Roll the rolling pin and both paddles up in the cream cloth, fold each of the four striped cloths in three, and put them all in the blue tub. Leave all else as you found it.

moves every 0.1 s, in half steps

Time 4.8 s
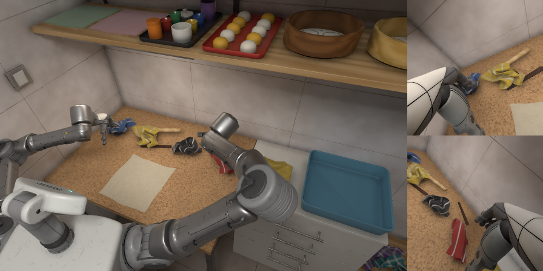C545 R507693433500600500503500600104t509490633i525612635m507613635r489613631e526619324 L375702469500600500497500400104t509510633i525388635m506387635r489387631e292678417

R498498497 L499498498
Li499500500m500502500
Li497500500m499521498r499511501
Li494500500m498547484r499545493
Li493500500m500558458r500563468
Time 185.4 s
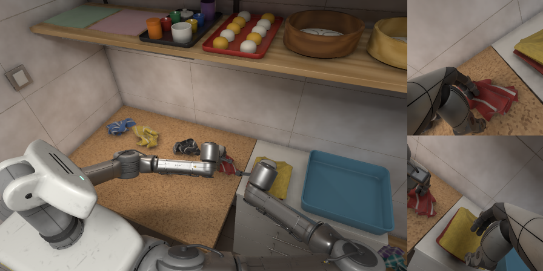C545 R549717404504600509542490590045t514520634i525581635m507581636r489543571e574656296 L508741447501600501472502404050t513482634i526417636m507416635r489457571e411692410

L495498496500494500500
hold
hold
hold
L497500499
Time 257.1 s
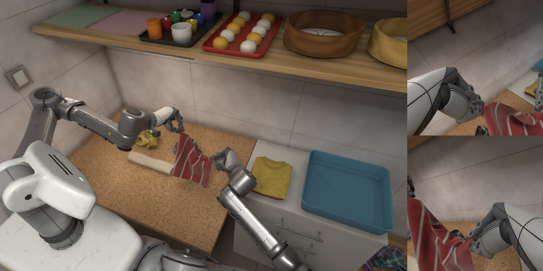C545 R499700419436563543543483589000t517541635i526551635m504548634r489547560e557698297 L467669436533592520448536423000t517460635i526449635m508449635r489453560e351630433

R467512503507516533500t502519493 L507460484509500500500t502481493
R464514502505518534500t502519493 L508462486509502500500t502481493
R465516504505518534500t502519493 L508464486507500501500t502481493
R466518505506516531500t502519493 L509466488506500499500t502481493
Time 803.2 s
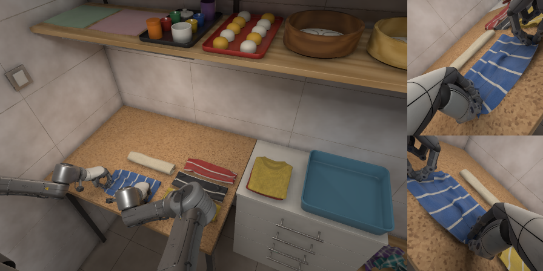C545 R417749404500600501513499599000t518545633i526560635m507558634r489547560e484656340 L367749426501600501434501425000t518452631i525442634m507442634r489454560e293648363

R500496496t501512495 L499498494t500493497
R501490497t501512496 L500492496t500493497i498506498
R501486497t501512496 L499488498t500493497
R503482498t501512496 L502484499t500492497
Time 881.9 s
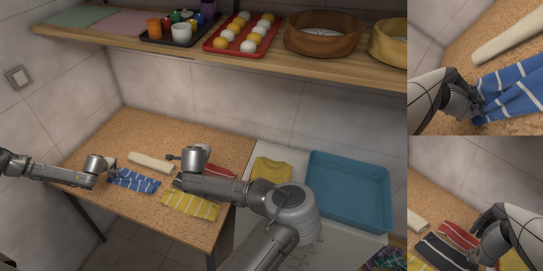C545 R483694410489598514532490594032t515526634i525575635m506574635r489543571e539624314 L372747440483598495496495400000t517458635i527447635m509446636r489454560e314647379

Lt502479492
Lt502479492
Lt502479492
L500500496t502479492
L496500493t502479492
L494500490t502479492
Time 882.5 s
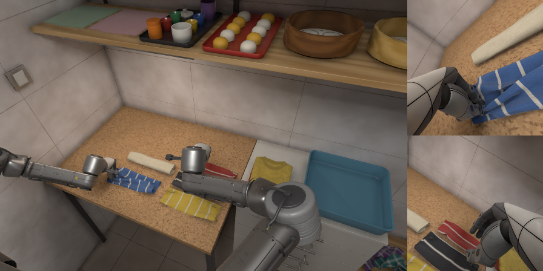C545 R483694410489598514532490594032t515526634i525575635m506574635r489543571e539624314 L372748439483598495496495400000t517458635i527447635m509446636r489454560e314647379

L492500491t502479492
L492500491t502479492
L494500490t502479492
L495500491t502479492
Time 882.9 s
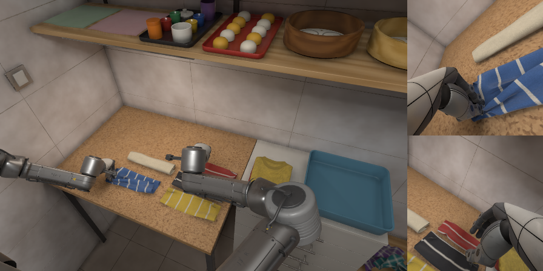C545 R483694410489598514532490594032t515526634i525575635m506574635r489543571e539624314 L371748438483599495496495400000t517458635i527447635m509446636r489454560e312647378

Lt502479492
L500500496t502479492
Lt502479492
Lt502479492
Lt502479492
L501496497t502479492
L500492496t502479492
L500488496t502479492
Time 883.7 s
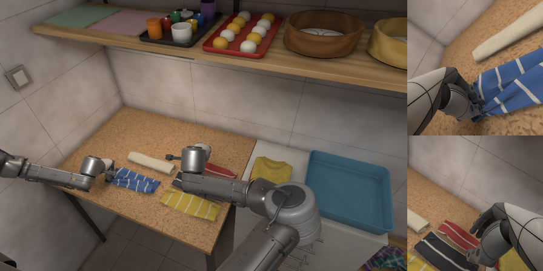C545 R483694410489598514532490594032t515526634i525575635m506574635r489543571e539624314 L370747437483598495496494400000t517458635i527447635m509446636r489454560e312646378

L501482497t502479492
L500476500t502479492
L500474500t502479492
L500474500504500495500t502479492
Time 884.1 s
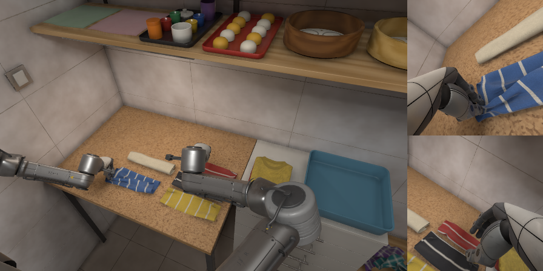C545 R483694410489598514532490594032t515526634i525575635m506574635r489543571e539624314 L370743437483598495496495400000t517458635i527447635m509446636r489454560e311644378

L500472504510500490500t502479492
L499476507515502487500t502479492
L500484509517504486500t502479492
L504492511517504486500t502479492
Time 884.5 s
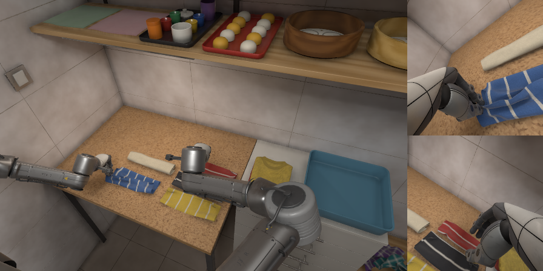C545 R483694410489598514532490594032t515526634i525575635m506574635r489543571e539624314 L370739440492600505495504400000t517458635i527447635m509446636r489454560e306644375

L506498515516506488500t502479492
L507502517516508491500t502479492
L507504517514508492500t502479492
L508504514510508494500t502479492
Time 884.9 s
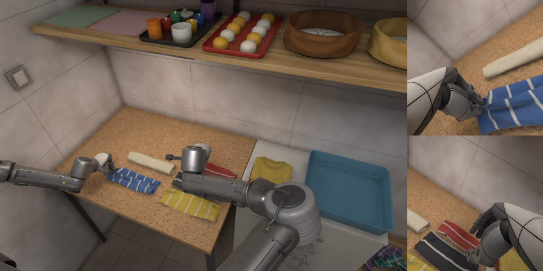C545 R483694410489598514532490594032t515526634i525575635m506574635r489543571e539624314 L372740444499599515491515402000t517458635i527447635m509446636r489454560e304647372

L506504510509508495500t502479492
L506504506t502479492e505510502
L503502501503502498500t502479492e506506503
Lt502479492
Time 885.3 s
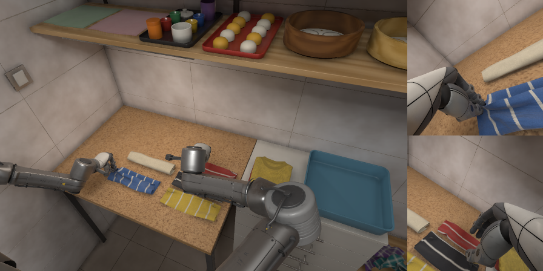C545 R483694410489598514532490594032t515526634i525575635m506574635r489543571e539624314 L373741446502598519488519403000t517458635i527447635m509446636r489454560e304649372

Lt502479492
Lt502479492
Lt502479492
Lt502479492
L502498499497500499500t502479492
L502498503494502501500t502479492
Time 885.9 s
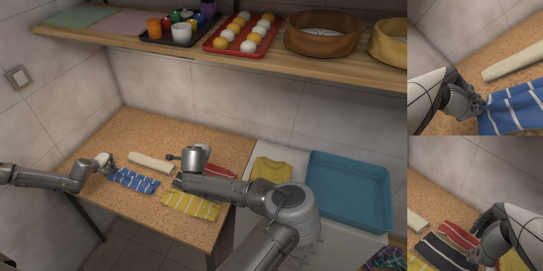C545 R483694410489598514532490594032t515526634i525575635m506574635r489543571e539624314 L373741446502598519488519403000t517458635i527447635m509446636r489454560e304649372

L503500510488504502500t502479492
L506502515482506501500t502479492
L507502517478506501500t502479492
L507502517477506504500t502479492
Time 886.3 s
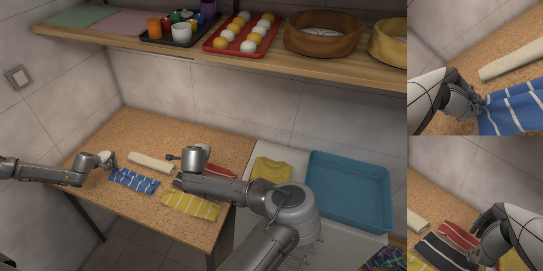C545 R483694410489598514532490594032t515526634i525575635m506574635r489543571e539624314 L374742449502600507484507402000t517458635i527447635m509446636r489454560e308646375

L509504516475508505500t502479492
L508506514476508507500t502479492
L507506512478508506500t502479492
L505504509484506504500t502479492
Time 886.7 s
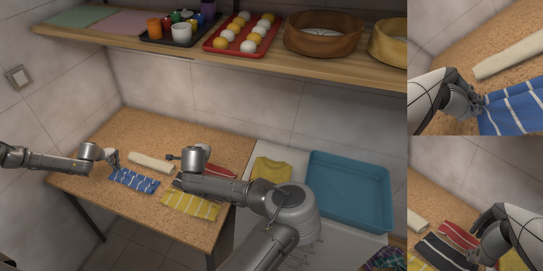C545 R483694410489598514532490594032t515526634i525575635m506574635r489543571e539624314 L375744451499600492479492403000t517458635i527447635m509446637r489454560e316640381

L505500504490502503500t502479492
L502498499497500502500t502479492
Lt502479492
Lt502479492
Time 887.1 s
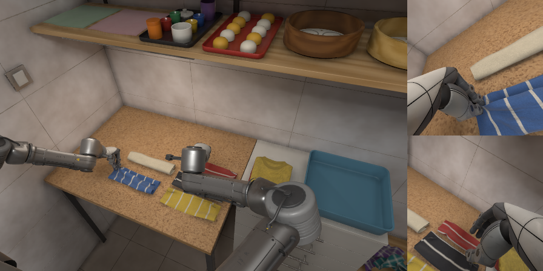C545 R483694410489598514532490594032t515526634i525575635m506574635r489543571e539624314 L375744452497599485477485404000t517458635i527447635m509446637r489454560e319639383

Lt502479492
Lt502479492
Lt502479492
L502496499t502481493i496508496m497510494r500500501
L501496502t501492496i498500499m498501497r500501504
L502496503t499505499i499489501m498490499r500501507e517496509
